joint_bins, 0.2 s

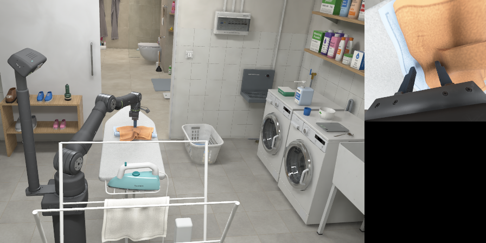R joints -62 66 32 0 82 66, 383 672 912, 0 1 -100, -7 -100 -1, 50. Camera 296 -1569 1928, 17 90 -39, 98 -16 7

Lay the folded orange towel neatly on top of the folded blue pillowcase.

128 125 125 128 134 128 117
